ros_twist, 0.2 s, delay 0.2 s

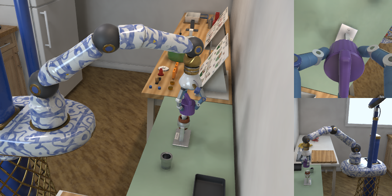R 618 114 196, 1 0 -100, -97 22 -1, 55, tips 0 -34 145, 32 18 146, -32 18 146. Camera 581 -925 808, -11 86 -49, 99 14 2

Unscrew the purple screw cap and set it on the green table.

twist: {linear: {x: 0.037, y: -0.145, z: -0.163}, angular: {x: -0.02, y: 0.01, z: -0.23}}
gripper: {position: 0.041}
thumb: {thumb_x: 0.000, thumb_y: 0.000, thumb_z: 0.000}
index: {index_x: 0.000, index_y: 0.000, index_z: 0.000}
middle: {middle_x: 0.000, middle_y: 0.000, middle_z: 0.000}
